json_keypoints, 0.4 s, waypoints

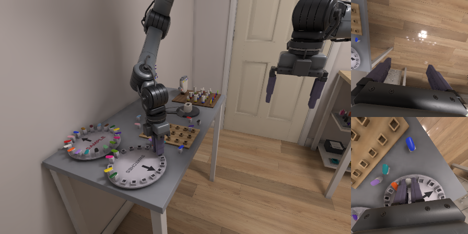R 280 -278 42, 1 0 -100, 54 84 0, 13. L 202 100 265, 0 0 -100, 0 100 0, 94. Base. Camera 772 13 477, -81 -36 -47, -40 92 -2
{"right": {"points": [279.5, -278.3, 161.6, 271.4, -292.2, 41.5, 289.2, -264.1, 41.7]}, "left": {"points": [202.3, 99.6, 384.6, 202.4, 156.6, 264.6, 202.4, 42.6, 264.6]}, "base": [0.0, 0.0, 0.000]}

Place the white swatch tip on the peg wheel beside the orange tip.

{"right": {"points": [278.7, -278.5, 161.6, 265.5, -298.7, 41.6, 291.4, -258.0, 41.6]}, "left": {"points": [201.8, 100.3, 384.3, 201.8, 157.3, 264.3, 201.8, 43.3, 264.3]}, "base": [-0.2, -0.2, 0.000]}
